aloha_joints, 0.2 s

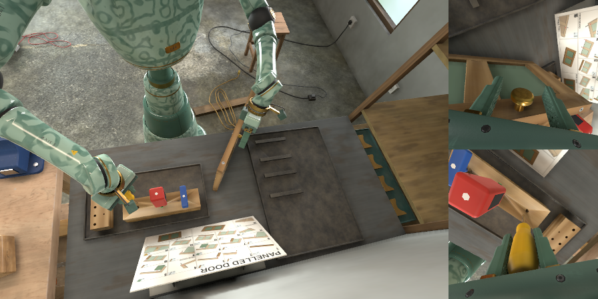R joints 77 55 -103 78 -112 74 -18, 470 -390 229, 1 5 -100, 36 -93 -4, 31. L joints 48 14 -56 71 77 -82 -85, 532 34 230, 20 -37 -91, 45 -78 42, 60. Torso joints 558. Base. Camera 743 -330 961, -27 34 -90, 62 78 11
[0.846, 0.243, -0.975, 1.239, 1.336, -1.430, -1.485, 0.55, 1.336, 0.962, -1.797, 1.365, -1.947, 1.284, -0.308, 0.28, 0.558, 0.000, 0.000, 0.000]

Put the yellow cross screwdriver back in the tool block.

[0.846, 0.243, -0.975, 1.240, 1.336, -1.430, -1.484, 0.55, 1.341, 0.946, -1.816, 1.352, -1.980, 1.278, -0.334, 0.19, 0.558, 0.000, 0.000, 0.000]
